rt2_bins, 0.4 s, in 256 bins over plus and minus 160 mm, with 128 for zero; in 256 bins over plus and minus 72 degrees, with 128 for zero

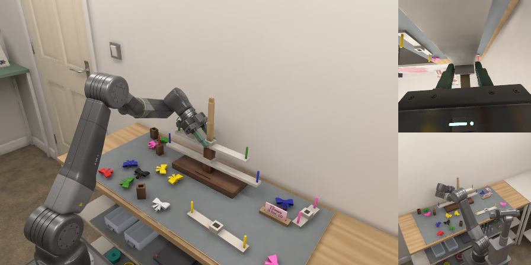R 664 -98 178, -1 -79 -61, 100 0 -1, 42. Base. Camera -161 -703 773, 69 55 -48, 63 -78 2

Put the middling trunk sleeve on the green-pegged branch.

0 128 143 140 128 128 128 158 128 128 128
